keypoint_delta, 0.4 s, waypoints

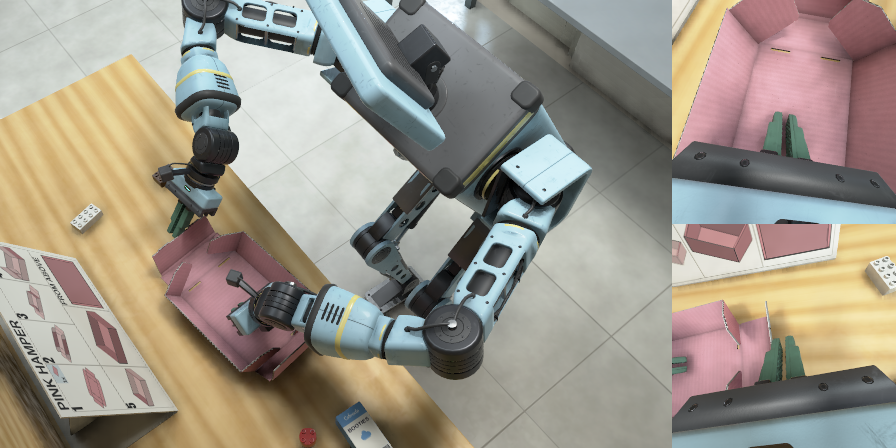R -333 1280 788, -46 74 -49, -71 1 70, 7. L -192 1327 626, -48 81 35, 70 11 71, 7. Base. Camera 2146, 0 85 53, 100 0 0

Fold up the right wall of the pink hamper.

R486525503531496478516497475 L497517502506502502500501495
